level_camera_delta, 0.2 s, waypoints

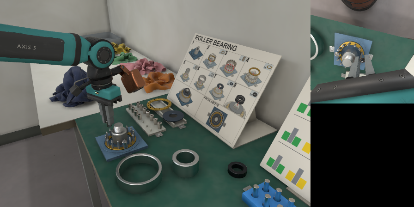R -180 408 704, 0 100 0, -79 0 61, 15. Camera 486, -3 45 89, 100 6 0

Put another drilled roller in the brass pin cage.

R500506500500500500494
